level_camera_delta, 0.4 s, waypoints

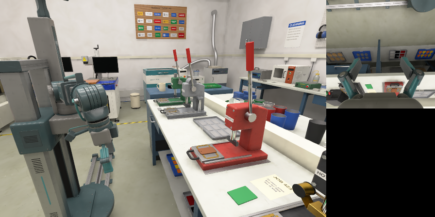R -183 343 451, 11 99 3, -23 0 97, 96. Camera 478, 0 33 95, 100 1 0

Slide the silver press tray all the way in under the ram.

R670511575504500483500
